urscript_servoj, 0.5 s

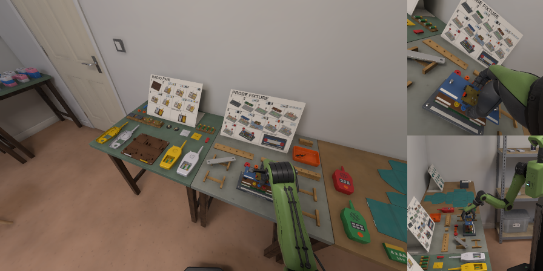R joints 8 14 116 -89 25, 504 -254 99, 1 1 -100, 92 -38 1, 53, tips 15 13 124, 24 81 125, 7 81 125, -11 43 56. Torso joints 719. Base. Camera 133 2 699, 73 2 -69, 2 -100 0
servoj([0.1473, 0.2507, 2.0202, -1.5589, 0.4381])
rq_move(114)
set_thumb([0.015, 0.013, 0.124])
set_index([0.024, 0.081, 0.125])
set_middle([0.007, 0.081, 0.125])
set_ring([-0.011, 0.043, 0.056])
set_torso([0.719])
set_base([0.000, 0.000, 0.0000])

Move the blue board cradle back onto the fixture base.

servoj([0.1461, 0.2492, 2.0050, -1.5424, 0.4381])
rq_move(154)
set_thumb([0.016, 0.030, 0.122])
set_index([0.023, 0.073, 0.125])
set_middle([0.006, 0.072, 0.123])
set_base([0.000, 0.000, -0.0001])
